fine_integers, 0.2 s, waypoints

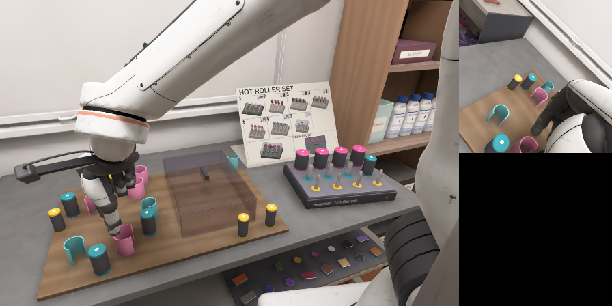R 345 466 152, 0 -1 -100, 87 50 -1, 24, tips 21 35 176, 22 98 178, 9 61 105, -14 57 94, -30 55 85. Base. Camera -115 283 540, 87 -12 -47, -13 -99 2
34460,46589,15150,15681,27194,-210,2373,2138,3481,17644,2184,9847,17804,879,6119,10533,-1420,5721,9356,-3008,5525,8484,0,0,0

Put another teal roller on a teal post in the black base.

33295,50014,12719,15688,27300,-73,2370,2153,3515,17647,2166,9785,17794,902,6110,10530,-1429,5682,9324,-2964,5529,8502,30,-8,1
